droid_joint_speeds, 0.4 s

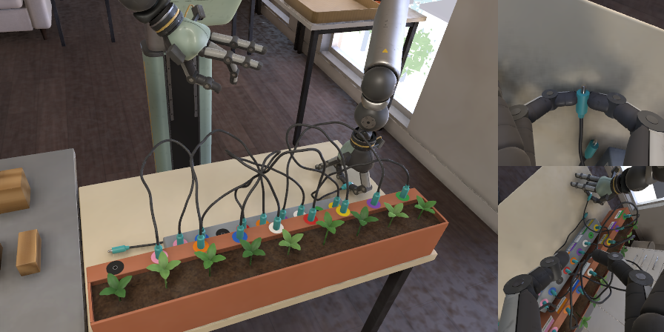R joints 102 52 -87 126 -54 10 119, 476 -38 323, 17 63 -76, 55 58 61, 27, tips 0 -23 145, 23 103 129, 0 21 146, -23 103 129. L joints 90 39 -123 84 -59 4 -33, 550 300 1, -3 0 -100, 98 21 -3, 8, tips 0 15 128, 23 -96 135, 0 -10 130, -23 -96 135. Torso joints 741. Base. Camera 1162 -278 711, -70 32 -64, 36 93 7

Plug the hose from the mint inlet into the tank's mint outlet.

[-0.06, 0.02, 0.02, 0.04, 0.07, -0.05, 0.13, 0.79, 0.000, 0.000, 0.000, 0.000, 0.000, 0.000, 0.000, 0.000, 0.000, 0.000, 0.000, 0.000, 0.04, 0.05, 0.01, 0.09, -0.03, -0.02, 0.03, 1.00, 0.000, -0.022, -0.015, 0.000, 0.006, 0.004, 0.000, 0.031, -0.028, 0.000, -0.002, -0.002, 0.000, 0.000, 0.000, 0.000]
